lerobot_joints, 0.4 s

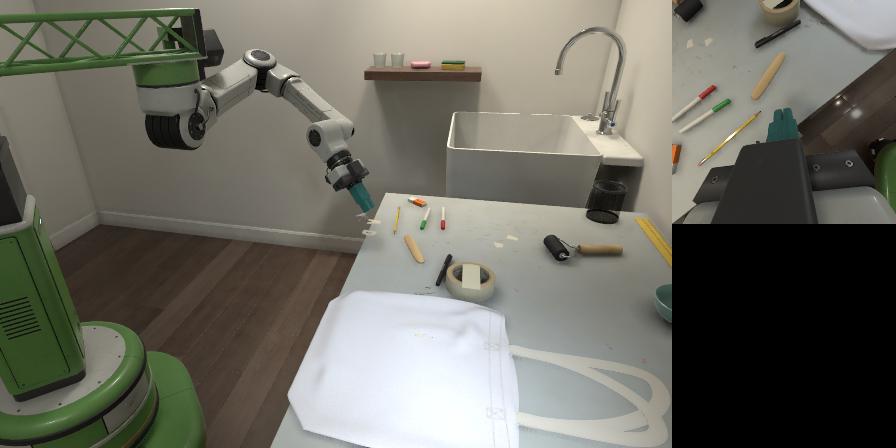R joints -41 104 113 118 -95 -19 3, 728 -228 843, 19 -67 -72, -96 -27 0, 1. Torso joints 269. Camera 152 -1112 1327, 43 78 -45, 87 -49 -3
{"j1.pos": -41.3, "j2.pos": 104.2, "j3.pos": 112.7, "j4.pos": 118.0, "j5.pos": -94.9, "j6.pos": -19.3, "j7.pos": 3.0, "grip.pos": 1, "t1.pos": 268.9}

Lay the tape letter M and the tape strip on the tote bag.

{"j1.pos": -33.3, "j2.pos": 106.3, "j3.pos": 109.9, "j4.pos": 119.0, "j5.pos": -81.4, "j6.pos": -23.5, "j7.pos": -17.9, "grip.pos": 1, "t1.pos": 267.0}
